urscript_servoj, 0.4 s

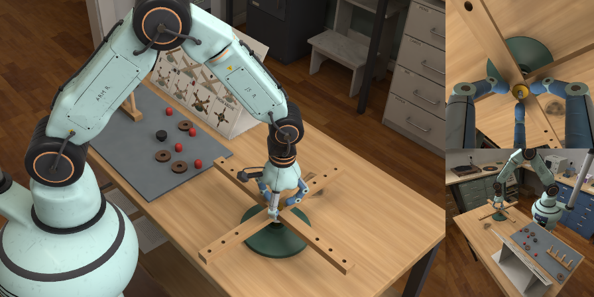R joints 51 31 109 5 37 -71, 294 -370 91, -1 0 -100, 96 29 -1, 38, tips 0 -27 133, 23 13 132, -23 14 132. Torso joints 317. Base. Camera -504 -771 1039, 62 44 -65, 57 -82 -1
servoj([0.8879, 0.5422, 1.9030, 0.0841, 0.6533, -1.2441])
rq_move(187)
set_thumb([0.000, -0.027, 0.133])
set_index([0.023, 0.013, 0.132])
set_middle([-0.023, 0.014, 0.132])
set_torso([0.317])
set_base([0.000, 0.000, 0.0000])

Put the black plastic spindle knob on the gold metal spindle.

servoj([0.8915, 0.4863, 1.8891, 0.0773, 0.7235, -1.2388])
set_thumb([0.000, -0.026, 0.132])
set_index([0.024, 0.013, 0.132])
set_base([0.000, 0.000, 0.0001])
